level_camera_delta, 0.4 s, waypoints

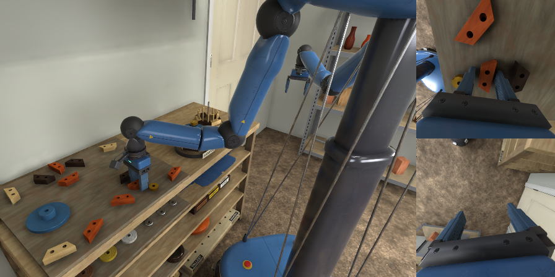R 535 438 1371, 0 100 0, -97 0 26, 94. L -219 587 683, 0 100 0, -76 0 65, 45. Base. Camera 613, 3 49 87, 100 -5 0

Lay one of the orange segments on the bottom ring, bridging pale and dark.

R500500500 L500500500500500500460 B500500500
